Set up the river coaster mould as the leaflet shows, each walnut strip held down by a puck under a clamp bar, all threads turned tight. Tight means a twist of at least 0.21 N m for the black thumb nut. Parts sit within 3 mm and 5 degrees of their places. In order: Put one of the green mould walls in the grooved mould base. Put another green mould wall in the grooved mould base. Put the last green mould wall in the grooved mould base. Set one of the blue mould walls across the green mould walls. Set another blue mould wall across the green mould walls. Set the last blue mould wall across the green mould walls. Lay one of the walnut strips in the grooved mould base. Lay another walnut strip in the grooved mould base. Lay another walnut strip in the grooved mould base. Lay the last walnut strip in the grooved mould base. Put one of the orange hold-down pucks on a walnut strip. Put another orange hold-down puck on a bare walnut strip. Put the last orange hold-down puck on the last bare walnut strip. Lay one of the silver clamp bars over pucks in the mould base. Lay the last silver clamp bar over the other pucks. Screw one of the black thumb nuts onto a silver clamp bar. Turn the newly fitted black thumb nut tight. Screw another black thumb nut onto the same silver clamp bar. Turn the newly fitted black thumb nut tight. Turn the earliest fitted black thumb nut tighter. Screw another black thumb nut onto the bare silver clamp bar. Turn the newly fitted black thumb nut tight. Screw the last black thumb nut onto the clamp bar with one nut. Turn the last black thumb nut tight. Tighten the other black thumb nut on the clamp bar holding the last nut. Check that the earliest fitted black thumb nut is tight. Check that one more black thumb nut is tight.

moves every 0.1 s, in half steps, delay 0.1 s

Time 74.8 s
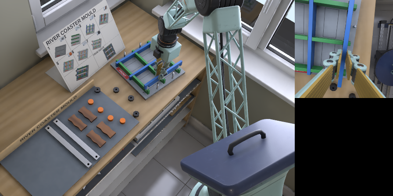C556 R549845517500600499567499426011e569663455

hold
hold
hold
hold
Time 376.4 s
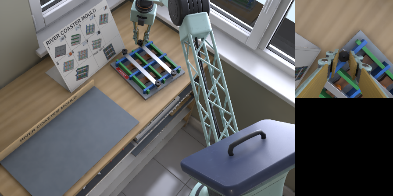C556 R523848577500600500596500473029e556701482

R502500500500584500500
R502500500500582500500
R502500500500582500500
R500500500500582500500
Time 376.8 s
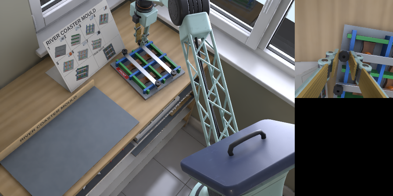C556 R523848577500600500557500418029e556701482

R500500500500584500500
R500500500500584500500
R502500500500582500500
R502500500500582500500
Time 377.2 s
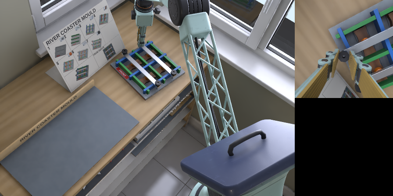C556 R523849577500600500498500400029e556701482

R502500500500582500500
R500500500500582500500
R500500500500584500500
R500500500500584500500
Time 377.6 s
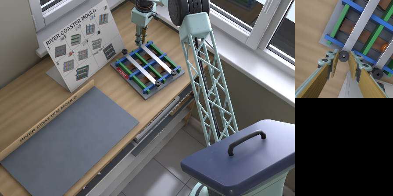C556 R523849577500600500441500419029e556701482

R502500500500578500500
R502500500500548500500
hold
R500500500500502500500
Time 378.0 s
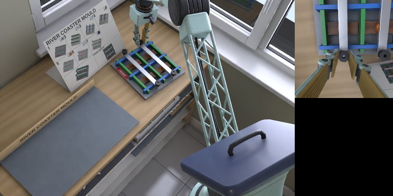C556 R523849577500600500416500446029e556701483

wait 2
R502500500500498500510
R502500500500500500509
R502500500500500500500
hold
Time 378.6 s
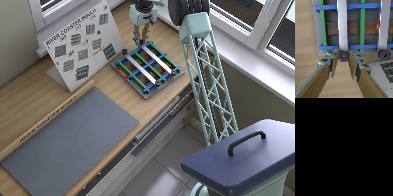C556 R523849577500600500415500447038e556701483

R500500500500494500500
R498500500500464500500
R498500500500432500500
R500500500500418500500
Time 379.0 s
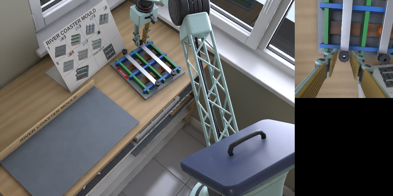C556 R523849577500600500432500427038e556701482

R500500500500416500500
R500500500500416500500
R500500500500416500500
R500500500500416500500
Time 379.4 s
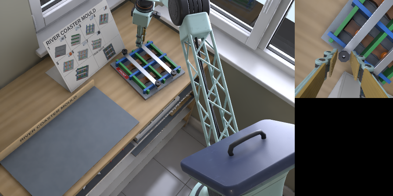C556 R523849577500600500480500402038e556701482

R500500500500416500500
R500500500500414500500
R500500500500414500500
R500500500500416500500
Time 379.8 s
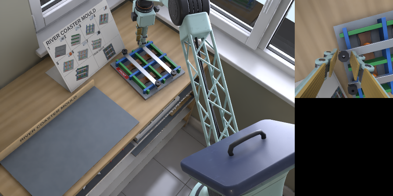C556 R523849577500600500549500413038e556701482

R500500500500416500500
R500500500500416500500
R500500500500416500500
R500500500500416500500
